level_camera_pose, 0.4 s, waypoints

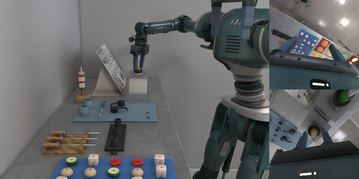R 19 283 1478, -10 99 9, 63 -1 77, 47. L 234 47 684, 0 100 0, 28 0 -96, 110. Base. Camera 1341, 0 27 96, 100 0 0
R505571619490599509563499577047 L558512421500600500528500404110 B500500500

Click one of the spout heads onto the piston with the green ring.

R505568619491599509564499577049
